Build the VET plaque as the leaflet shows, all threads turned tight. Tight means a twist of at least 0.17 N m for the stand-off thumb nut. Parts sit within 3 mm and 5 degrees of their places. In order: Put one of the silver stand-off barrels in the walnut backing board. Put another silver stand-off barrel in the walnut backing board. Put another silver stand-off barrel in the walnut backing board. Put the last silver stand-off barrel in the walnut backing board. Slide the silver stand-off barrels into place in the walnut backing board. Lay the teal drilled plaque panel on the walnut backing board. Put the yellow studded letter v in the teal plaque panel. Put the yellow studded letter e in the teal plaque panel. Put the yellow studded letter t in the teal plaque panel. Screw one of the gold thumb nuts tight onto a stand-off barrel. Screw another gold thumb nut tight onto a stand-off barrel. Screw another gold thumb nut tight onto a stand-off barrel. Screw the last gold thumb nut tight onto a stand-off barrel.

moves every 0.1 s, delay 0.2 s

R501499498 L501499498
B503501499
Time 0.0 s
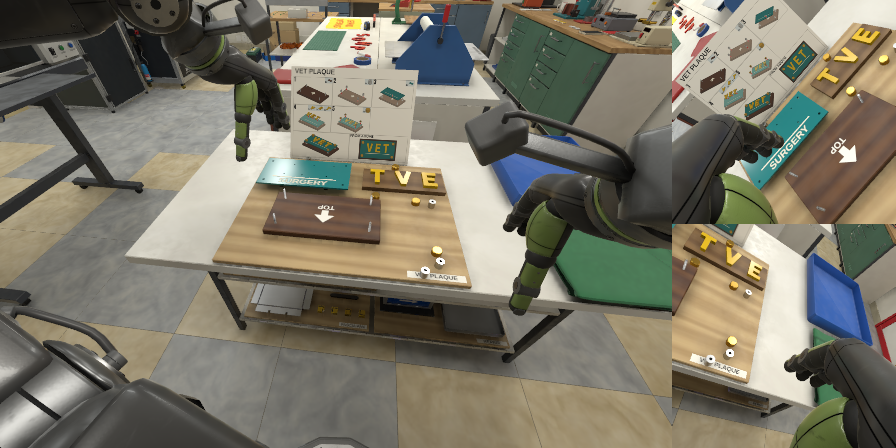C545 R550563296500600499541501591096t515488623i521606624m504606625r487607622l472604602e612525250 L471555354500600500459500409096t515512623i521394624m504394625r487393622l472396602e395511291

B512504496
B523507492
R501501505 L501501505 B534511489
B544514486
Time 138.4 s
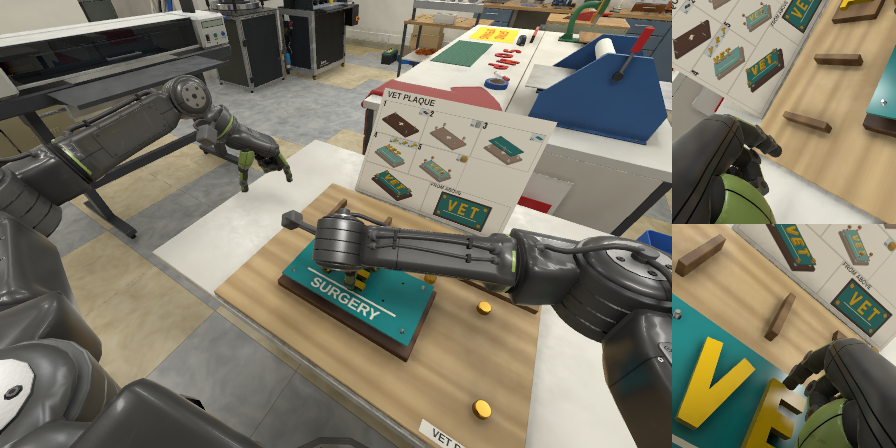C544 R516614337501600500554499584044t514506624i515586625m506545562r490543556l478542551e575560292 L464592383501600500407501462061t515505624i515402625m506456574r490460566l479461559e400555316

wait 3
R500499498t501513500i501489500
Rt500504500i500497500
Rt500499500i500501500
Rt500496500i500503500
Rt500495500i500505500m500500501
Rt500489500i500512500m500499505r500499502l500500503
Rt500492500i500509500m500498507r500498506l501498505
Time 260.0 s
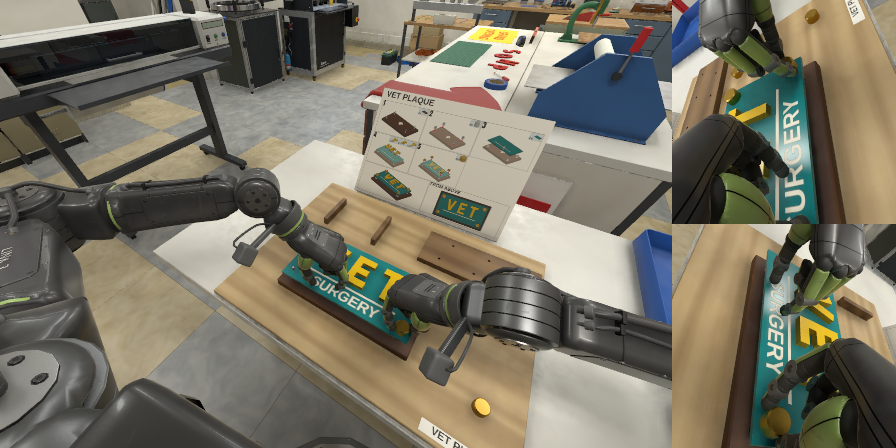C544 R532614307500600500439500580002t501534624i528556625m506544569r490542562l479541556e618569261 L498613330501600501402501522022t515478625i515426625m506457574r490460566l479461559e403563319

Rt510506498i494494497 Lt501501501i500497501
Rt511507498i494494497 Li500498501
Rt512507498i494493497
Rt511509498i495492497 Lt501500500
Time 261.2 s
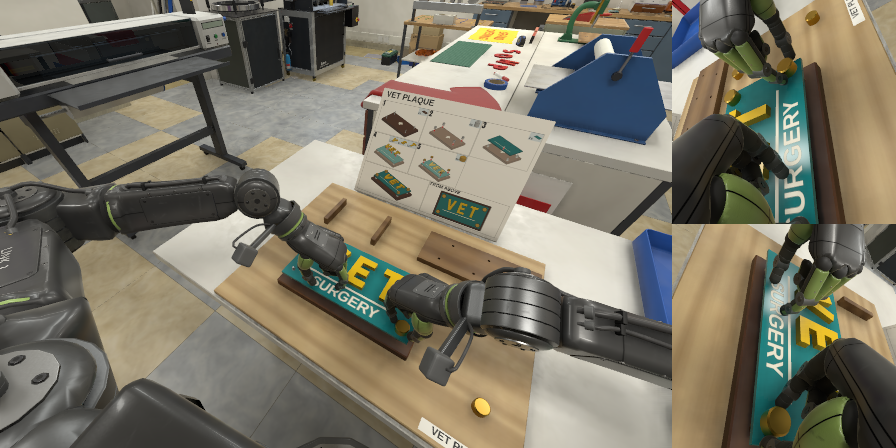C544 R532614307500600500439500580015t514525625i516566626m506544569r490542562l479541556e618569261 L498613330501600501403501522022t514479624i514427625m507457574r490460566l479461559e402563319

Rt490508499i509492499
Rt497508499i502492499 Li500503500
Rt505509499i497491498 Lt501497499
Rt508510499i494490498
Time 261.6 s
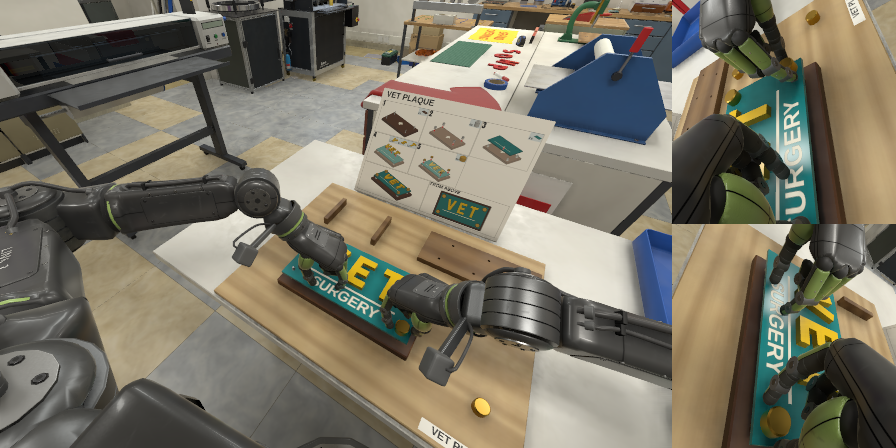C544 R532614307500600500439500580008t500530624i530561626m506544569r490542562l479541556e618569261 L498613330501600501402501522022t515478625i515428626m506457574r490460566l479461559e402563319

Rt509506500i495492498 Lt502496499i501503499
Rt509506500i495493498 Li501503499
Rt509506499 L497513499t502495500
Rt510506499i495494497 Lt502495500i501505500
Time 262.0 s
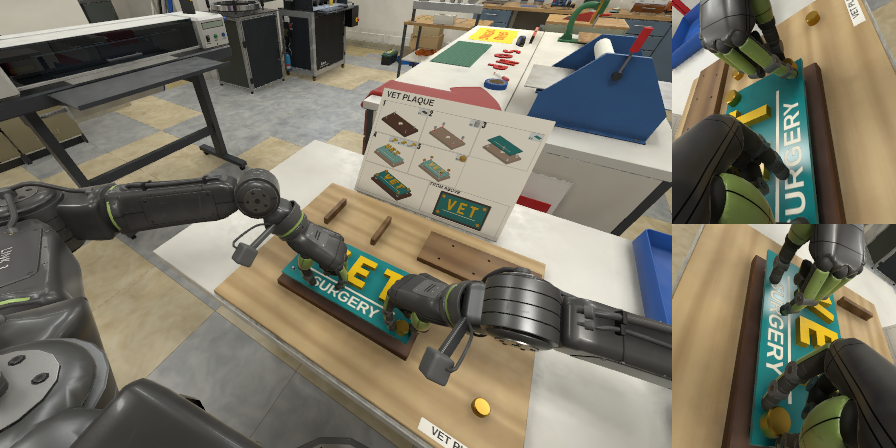C544 R531614307500600500439500580002t502534624i528557626m506544569r490542562l479541556e618569261 L498613330502600501403501522022t515479624i514428626m507457574r490460566l479461559e402563319

Rt511506498i494494497
Rt512507498i494493497 Li501506500
Rt511508498i494492497 Lt502495500
Rt510509498i495491497 Li501507499
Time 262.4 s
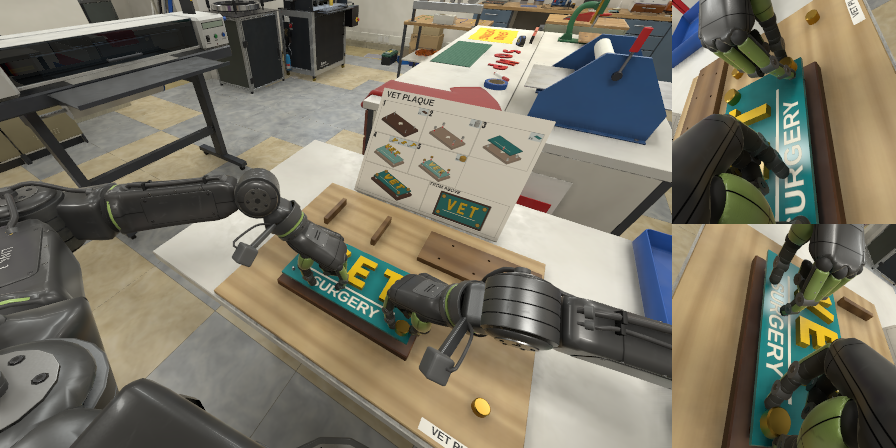C544 R531614307500600500439500579006t505531624i524560626m506544569r490542562l479541556e618569261 L498613330501600501402501522022t515478624i515427625m506457574r490460566l479461559e402563319

Rt510510497 Lt502494499
Rt505500499i498501499
Rt503497499i499503499
Rt501496500i500504500 Lt501493500i500506500
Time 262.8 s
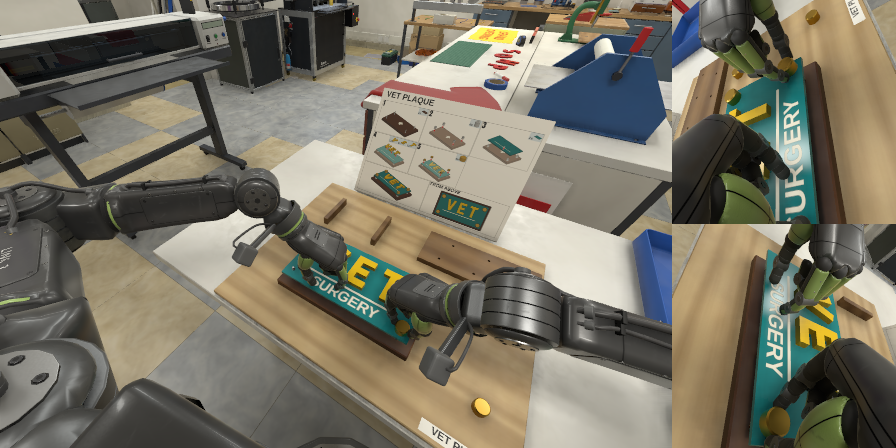C544 R532614307500600500439500580010t512528625i516562626m506544569r490542562l479541556e618569261 L498613330501600501402501522021t515478624i515428625m506457574r490460566l479461559e402563319

Rt497498500i503502500
Rt491501500i509499500 Li501506500
Rt487505500i513495500 Li501506499
Rt487507500i512493500 Lt502493499
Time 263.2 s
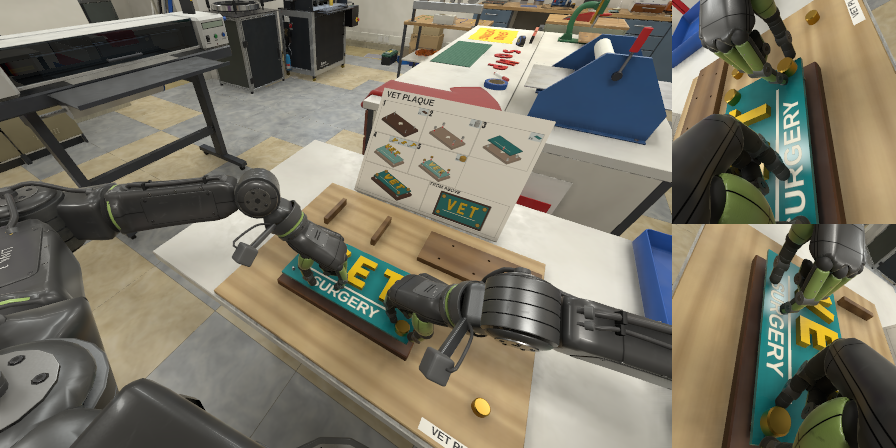C544 R532614307500600500439500580016t514524624i516566626m506544569r490542562l479541556e618569261 L498613330501600501402501522021t515478625i515429626m507457574r490460566l479461559e402563319

Rt494508500i506493499
Rt502509499i498492498
Rt508511499i494490497
Rt509507500
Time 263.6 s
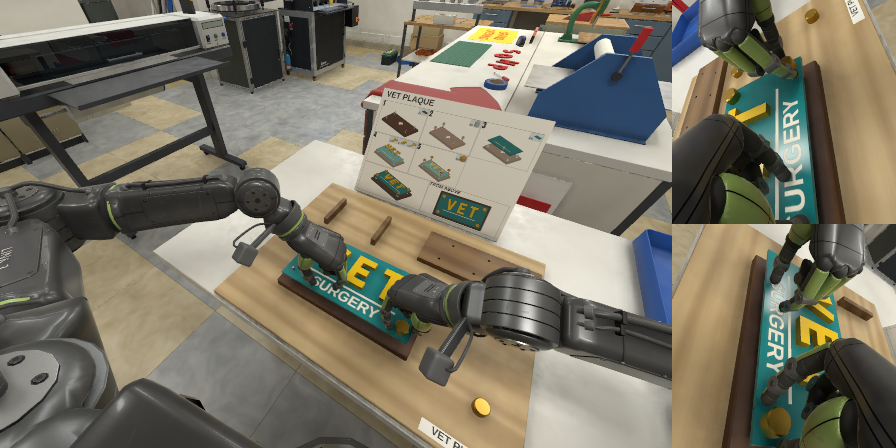C544 R532614307500600500439500580006t499531624i531559625m506544569r490542562l479541556e618569261 L498613330501600501402500522019t515477625i515431625m507457574r490460566l479461559e403563319

Rt509506500 Li501503500
Rt509506499i495494498
Rt510506499 Li501502500
Rt510506498i494494497 Li500502500
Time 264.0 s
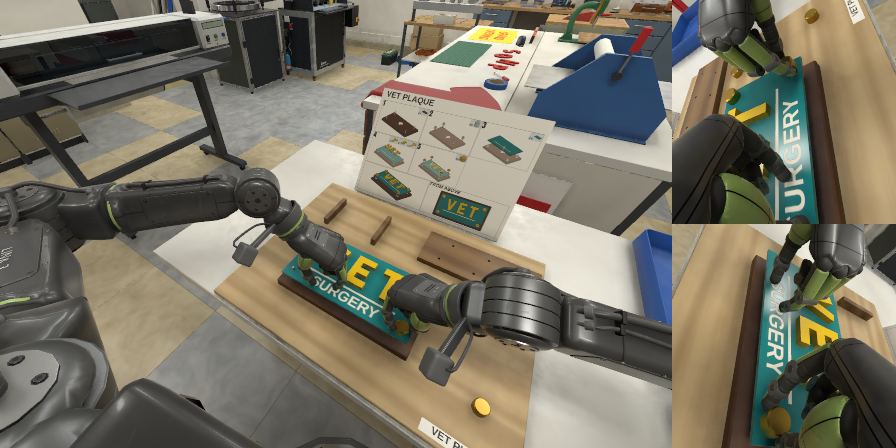C544 R532614307500600500439500579002t502533624i528557625m506544569r490542562l479541556e618569261 L498613330500600501402500522019t515477624i515431625m507457574r490460566l479461559e403563319

Rt511507498i494494497
Rt511508497i494493497 Li500501500
Rt510509497i495492497
Rt508510497i496491497
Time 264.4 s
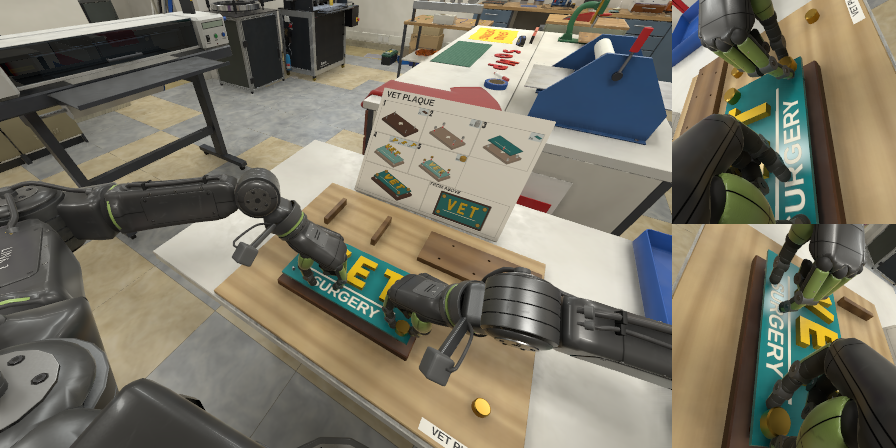C544 R532614307500600500439500579007t507530624i523560625m506544569r490542562l479541556e618569261 L498613330501600501402500522019t515477624i515431625m507457574r490460566l479461559e403563319

Rt504500500i497501500 Li500501500
Rt502498500i498503500 Li500500501
Rt502496500i500505500
Rt499497500i502503500
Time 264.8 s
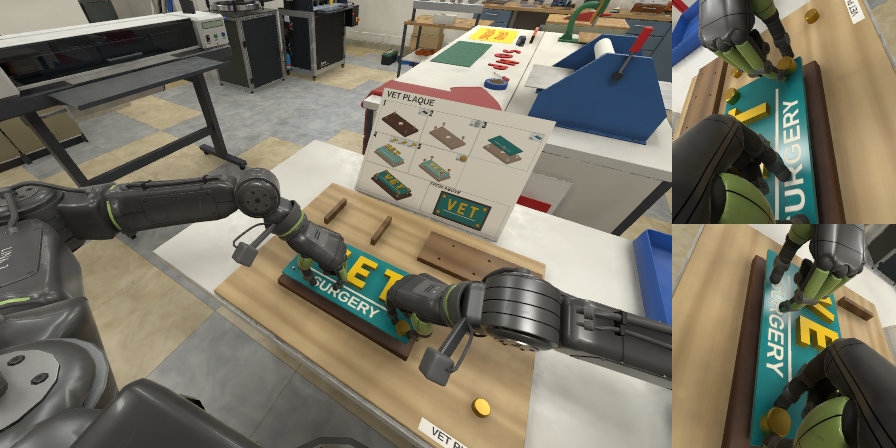C544 R532614307500600500439500579011t513528624i516562625m506544569r490542562l479541556e619569261 L498613330501600501402500522019t515477624i515431625m507457574r490460566l479461559e403563319

Rt493500500i507501500
Rt487504500i511497500 Li500498500
Rt486507500i512494500 Lt501496499
Rt491508500i508493500 Li500498500
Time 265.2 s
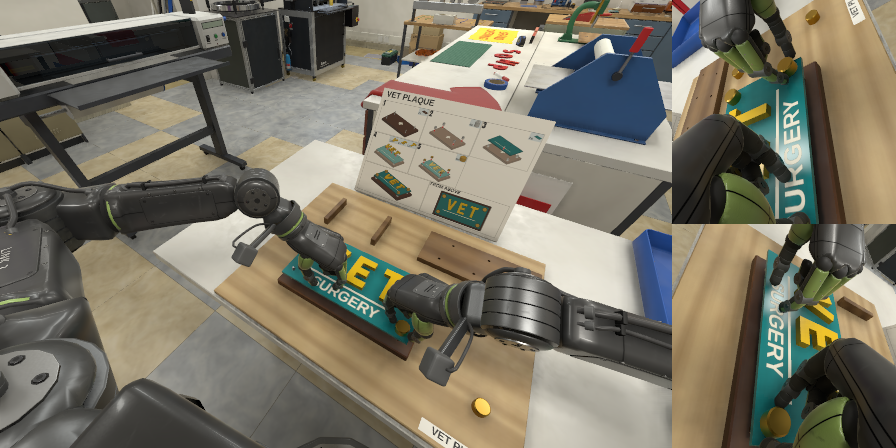C544 R532614307500600500439500580016t512524624i518566626m506544569r490542562l479541556e619569261 L498613330501600501402501522017t515475624i515431625m507457574r490460566l479461559e402563319

R501500500t500509499i502492499 Lt501498500i500498501
Rt506510499i496490498
Rt509510499i494490497 Lt501498500
R500500500t509506500i495493498 Lt501499500i500497501
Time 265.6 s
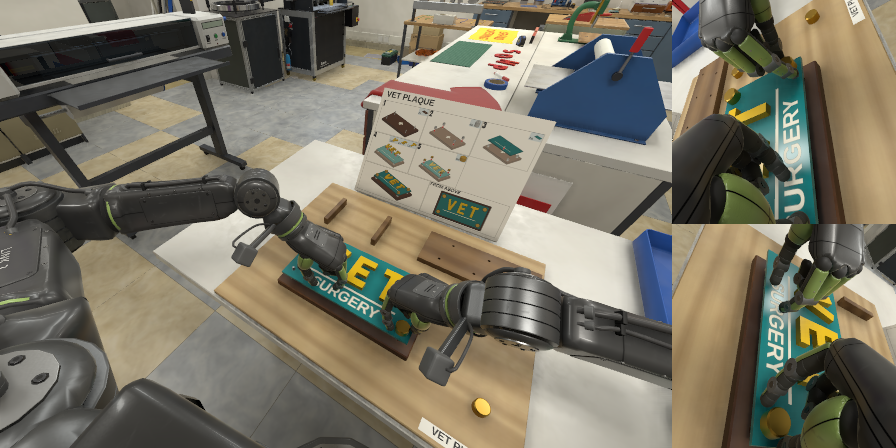C544 R532614307500600500439500580004t499533624i530558625m506544569r490542562l479541556e619569261 L498613330501600501402501522017t515475624i515430625m506457574r490460566l479461559e402563318

hold
Rt509505499i495494497 Li500496501
Rt510506498i494494497
Rt511506498i494494497 Lt500500501i499495501
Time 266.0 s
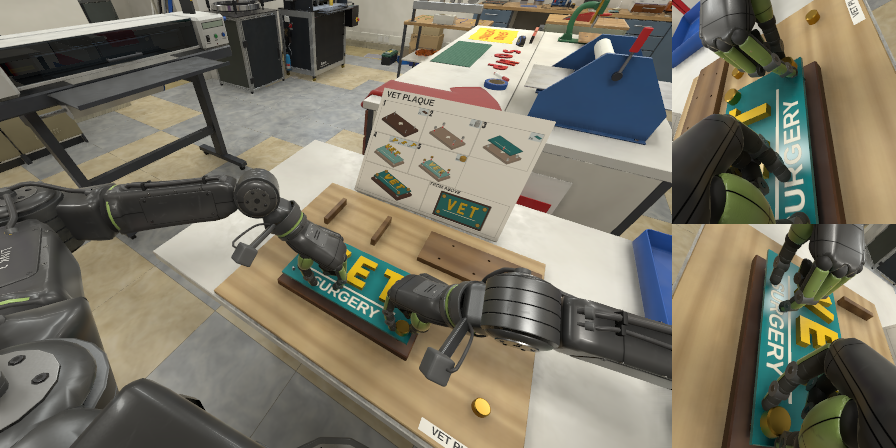C544 R532614307500600500439500580002t502534625i527557626m506544569r490542562l479541556e619569261 L498613330501600501402501522017t515475624i515431625m506457574r490460566l479461559e402563318

Rt511507498i494493497
Rt511508497i495492497
Rt510509497i496492497 Lt501501501i500495501
Rt508510497 Lt501502501i500494501
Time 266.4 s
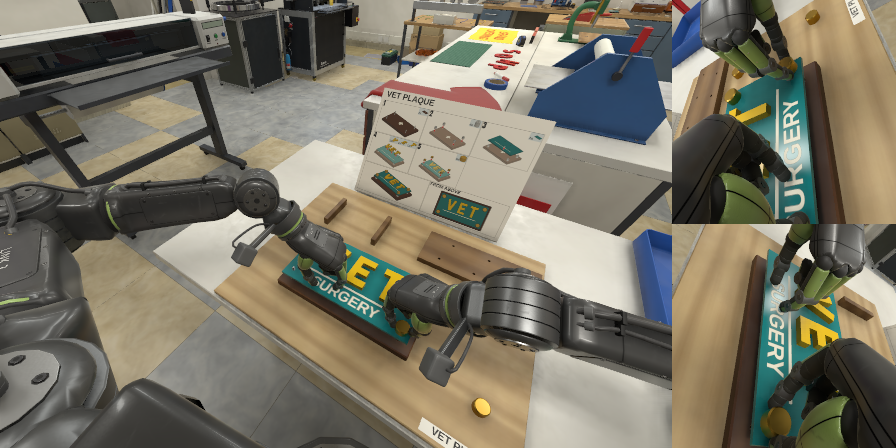C544 R532614307500600500439500579008t508530624i521560626m506544569r490542562l479541556e619569261 L498613330501600501402501522017t515475624i515431625m506457574r490460566l479461559e402563318

Rt503499500i498502500
Rt501496500i499505500 Lt500503501
Ri500505500
Rt496498500i505502500 Lt500504501
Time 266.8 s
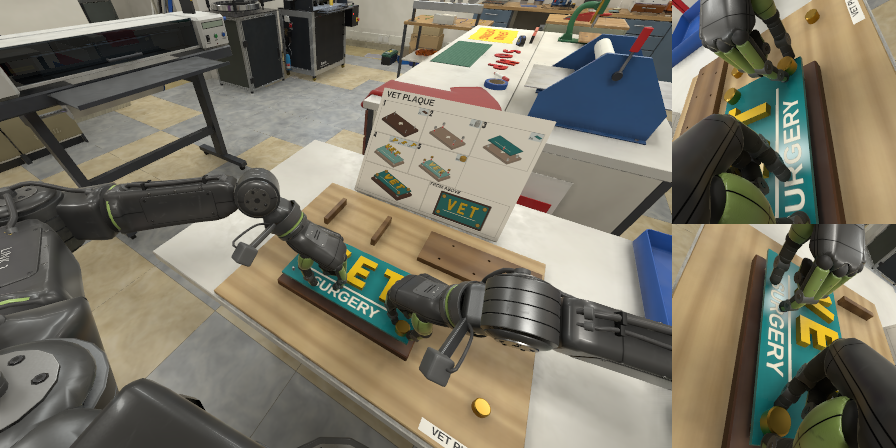C544 R532614307500600500439500579011t514528624i516562626m506544569r490542562l479541556e619569261 L498613330501600501402501522016t516475624i515430625m506457574r490460566l479461559e402563319

Rt489502500i510498500 Lt500505501i499493502
Rt486506500i513494500
Rt488507500i511493500 Lt500505501
Rt496508499i504493499 Lt500505500i499491501
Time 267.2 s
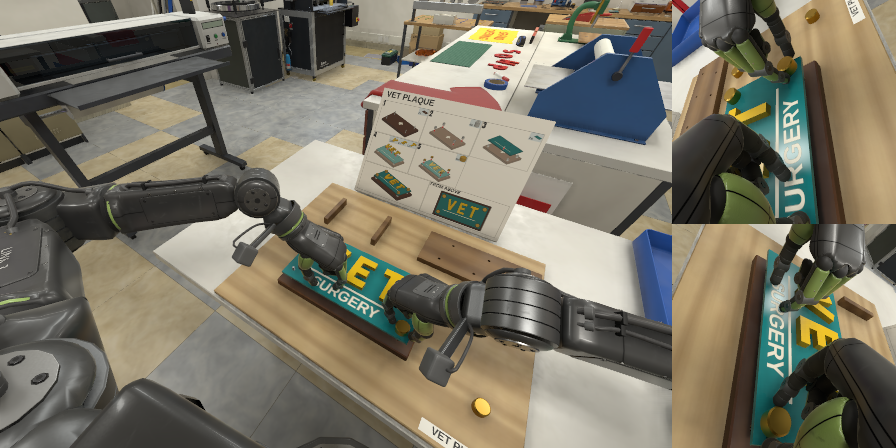C544 R532614307500600500439500580015t510525624i521566626m506544569r490542562l479541556e619569261 L498613330501600501402501522016t516475624i515431625m506457574r490460566l479461559e403563319

Rt503509499i497491498
Rt508510499i493490497 Lt500506501i499490501
Rt509506500 Lt500506501
Rt509506500i496494498 Li499489501
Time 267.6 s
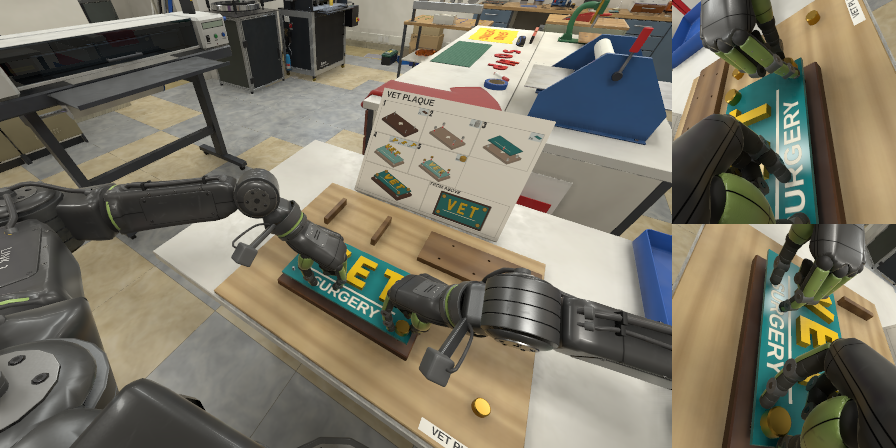C544 R532614307500600500439500580002t500534624i529557625m506544569r490542562l479541556e619569261 L498613330502600501402501522017t515476624i515432625m507457574r490460566l479461559e402563318

Rt509506499i496494498 Li499489501
Rt510506499i496494498 Lt500507501
Rt511506498i495494497 Li499488501
Rt511507498i494493497
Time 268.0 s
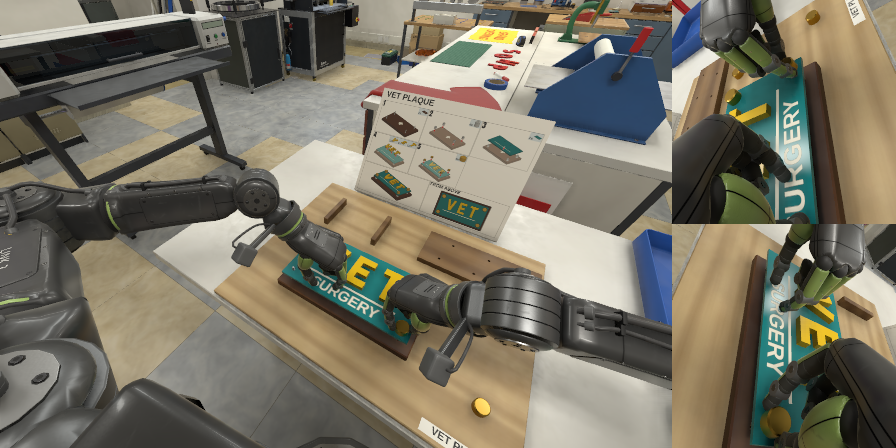C544 R532614307500600500439500579003t503533624i526558625m506544569r490542562l479541556e619569261 L498613330501600501402501522017t515476624i515431625m506457574r490460566l479461559e402563318

Rt511508498i494493497 Lt500508501i499488501
Rt510509497i495492497 Li499488501
Rt509510497i497491497 Li499487501
Rt504500499i497501499 Lt500509502
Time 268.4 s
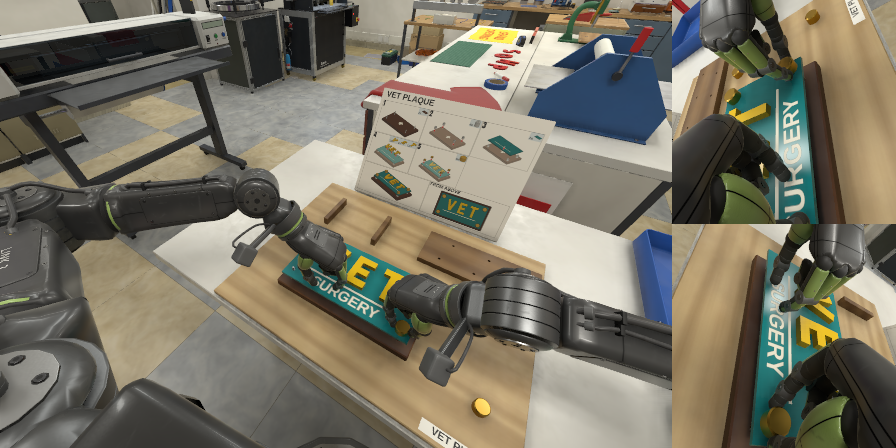C544 R532614307500600500439500579009t509529625i520561626m506544569r490542562l479541556e619569261 L498613330501600501402501522017t515475624i515431625m506457574r490460566l479461559e402563318

Rt502497500i498503500
Rt501496500i499505500 Lt500510502
Rt498497500i503503500 Li499492501
Rt492500500i508500500 Lt499510501i499493501
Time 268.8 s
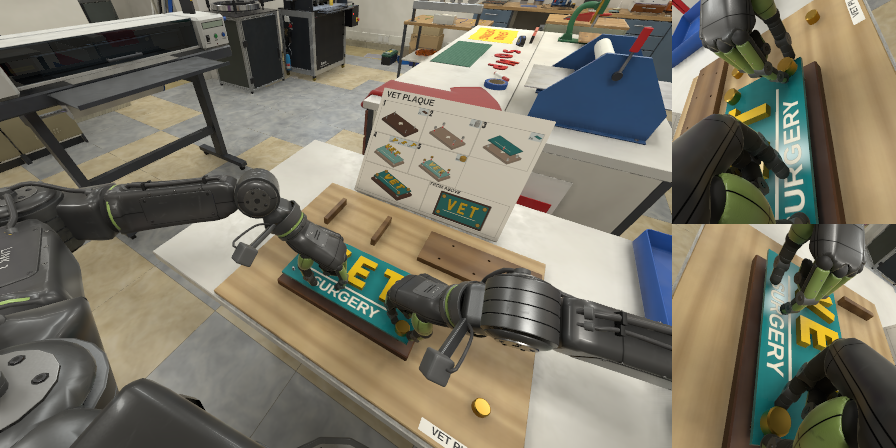C544 R532614307500600500439500579012t514527624i515564625m506545569r490542562l479541556e619569261 L498613330501600501402501522020t515476624i515426625m506457574r490460566l479461559e402563319

Rt487504500i513496500
Rt486507500i512493500 Li499494501
Rt493508500i507493500 Lt500510501
Rt501509500i500492499 Li500494501
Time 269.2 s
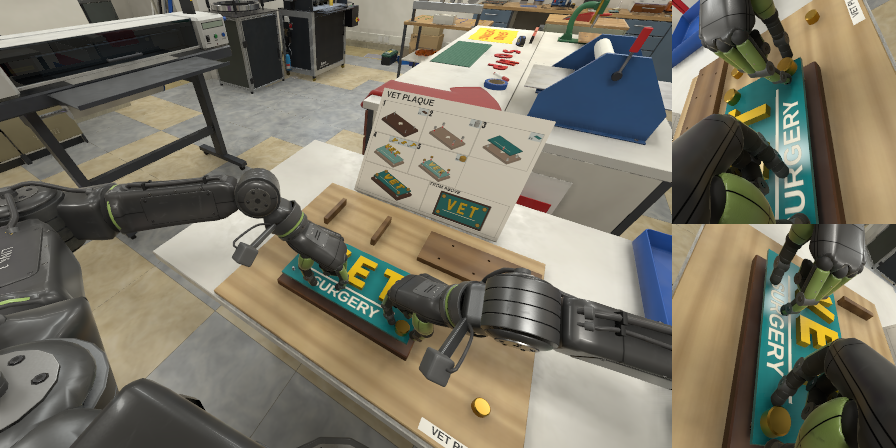C544 R532614307500600500439500580014t507525624i523565626m506544569r490542562l479541556e618569261 L498613330501600501402501522020t515476624i515426625m506457574r490460566l479461559e403563319

Rt507510499i495490498 Li500495501
Rt508510499i494490497
Rt509506499i495493497 L497513499
Rt509505499i495493497 Li500496501
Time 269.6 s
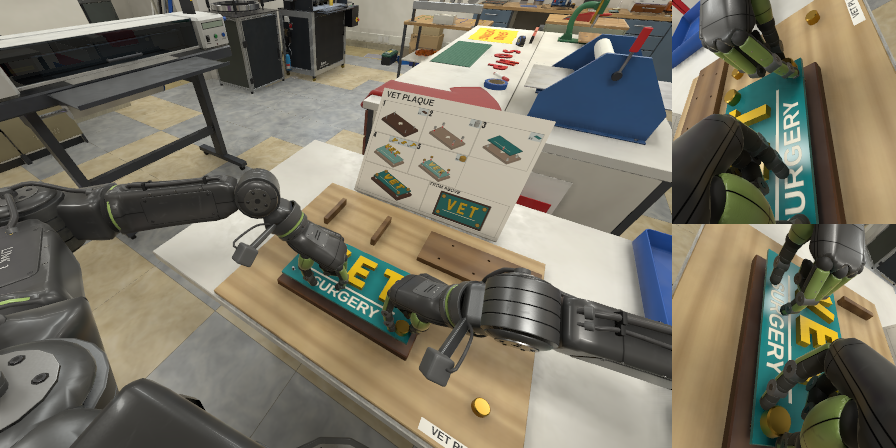C544 R532614307500600500439500580002t501534625i529557625m506544569r490542562l479541556e618569261 L498613330501600501402501522020t515477624i515427625m507457574r490460566l479461559e402563319

Rt510505499i495494497
Rt510506498i494493497
Rt510506498i494493497 Li500496501
Rt510507498i494492497 Li499497501
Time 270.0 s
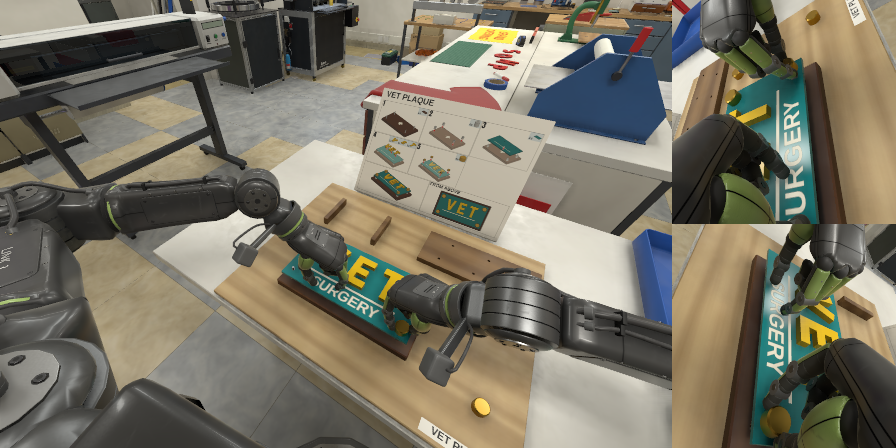C544 R532614307500600500439500579004t504533624i526558626m506544569r490542562l479541556e618569261 L498613330501600501402501522020t515477624i515428626m507457574r490460566l479461559e402563319

Rt510508498i495492497 Lt499508501
Rt509509498i496491497
Rt508510497 Li500497501
Rt503498499i498501499 Li500498501
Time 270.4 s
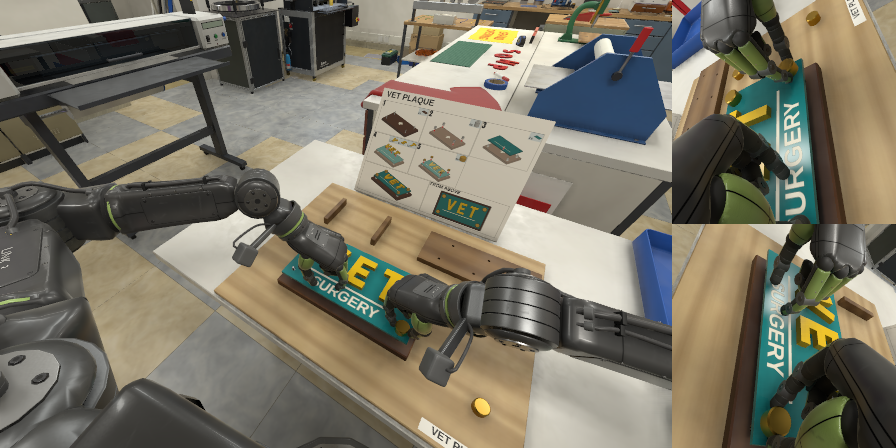C544 R531614307500600500439500579009t510529625i519562626m506544569r490542562l479541556e618569261 L498613330502600501402502522020t515478624i515428626m507457574r490460566l479461559e402563319

Rt501496499i499504499
Rt499496500i501504500 Lt500507501
Rt494498500i506502500
Rt489502500i511498500
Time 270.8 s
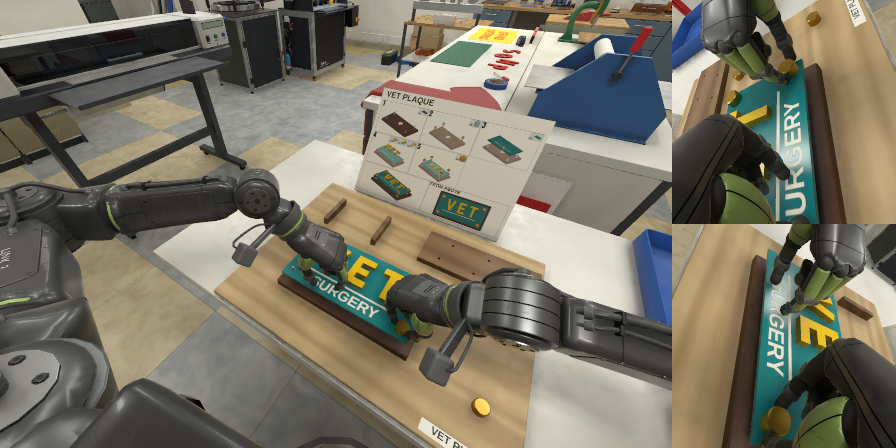C544 R532614307500600500439500579013t514527624i515564625m506544569r490542562l479541556e618569261 L498613330502600501402502522021t515478624i515428626m507457574r490460566l479461559e402563319

Rt487507500i513494500 Lt500506501
Rt490508500i509492500 Li501498500
Rt497508500i502492499
Rt504509499i496490498
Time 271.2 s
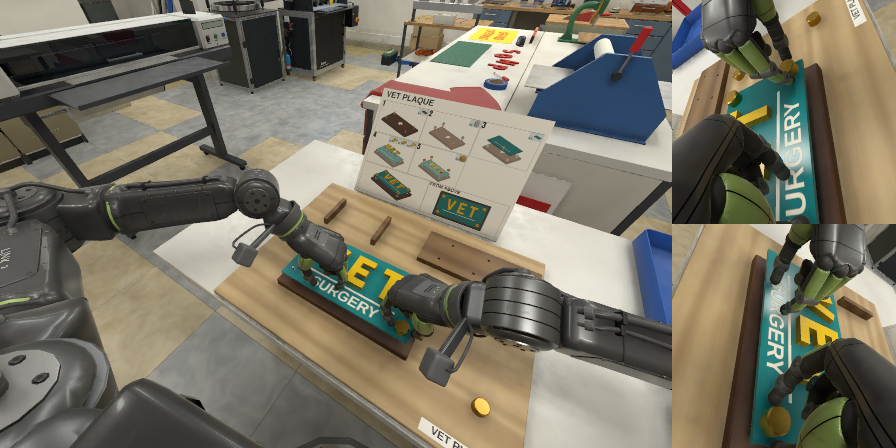C544 R532614307500600500439500580013t504527624i527564625m506544569r490542562l479541556e618569261 L498613330502600501402502522020t515478624i515429626m507457574r490460566l479461559e402563319

Rt508510499i494490497 Li500499500
Rt509506500i495492498 Lt499506501
Ri495493498 Li500499500
Rt509505499 Lt499505501i500501500
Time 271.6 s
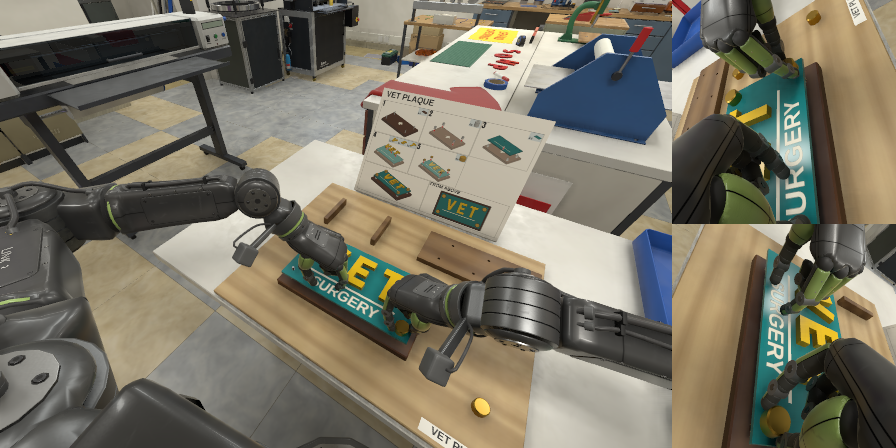C544 R531614307500600500439500580001t502535624i528557625m506544569r490542562l479541556e618569261 L498613330501600501402501522020t515477624i515428626m506457574r490460566l479461559e402563319

Rt510506499i495493497
Rt510506498i494493497
Rt511507498i494493497
Rt511508497i494492496 Lt500505501
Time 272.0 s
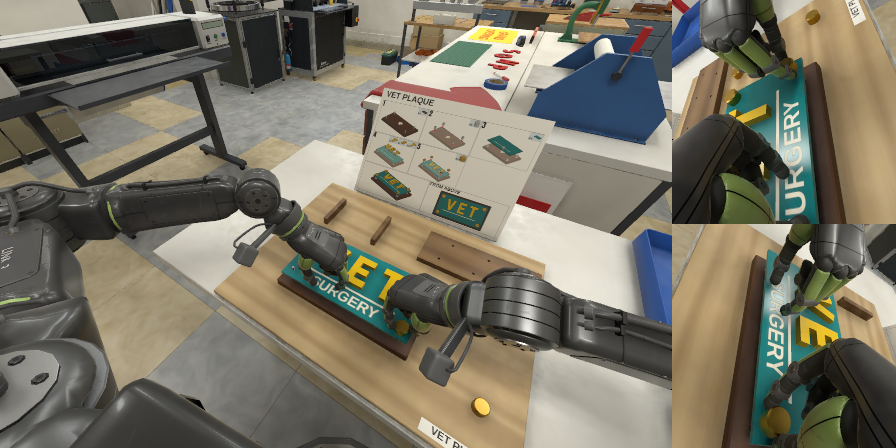C544 R531614307500600500439500579005t505532624i525559626m506544569r490542562l479541556e618569261 L498613330501600501402501522020t515477624i515428625m506457574r490460566l479461559e402563319

Rt510509497i495491496 Li501502500
Rt509510497
Rt504499500i498500500 Li501503500
Rt502497500i499503500
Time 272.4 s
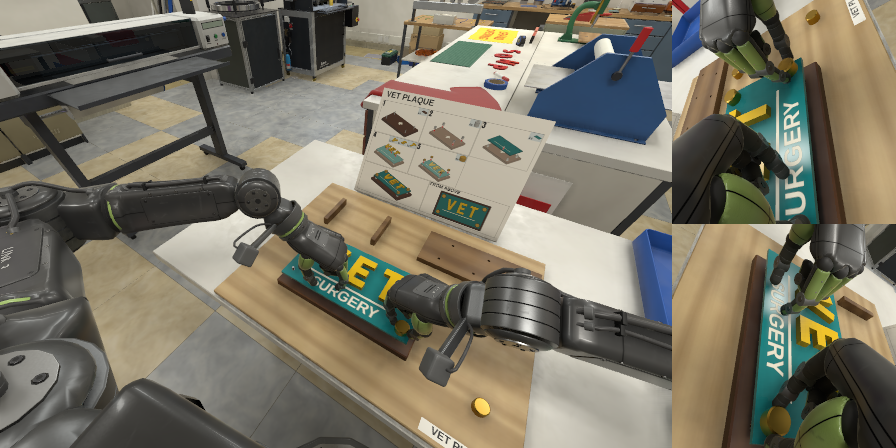C544 R532614307500600500439500579010t512529624i517563626m506544569r490542562l479541556e618569261 L498613330501600501402501522020t515477624i515428625m506457574r490460566l479461559e402563319

Rt501496500i500504500
Rt497497500i503502500 Li500504500
Rt491500500i509499500
Rt487505500i513495500 Lt499504500
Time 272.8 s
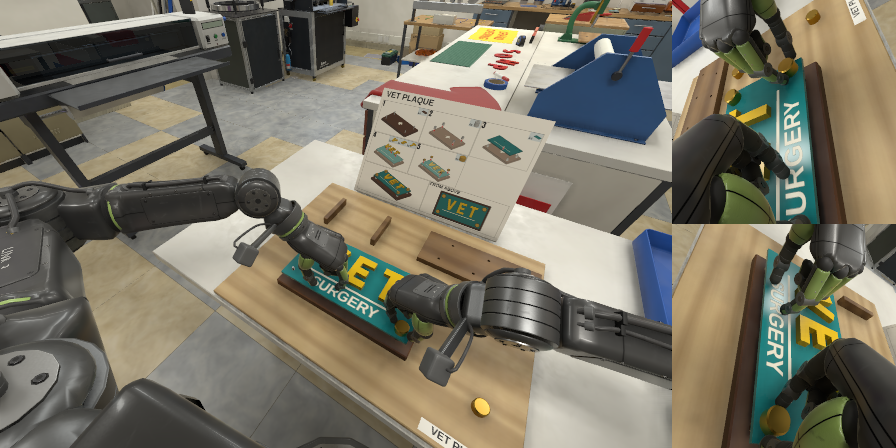C544 R532614307500600500439500580015t514525624i516566626m506544569r490542562l479541556e618569261 L498613330501600501402501522021t515478624i515428625m506457574r490460566l479461559e402563319

Rt487508500i512493500
Rt494508499i505492499 Li501504500
Rt502509499i498491498 Lt500503501
Rt508510499i494490497 Lt500502501
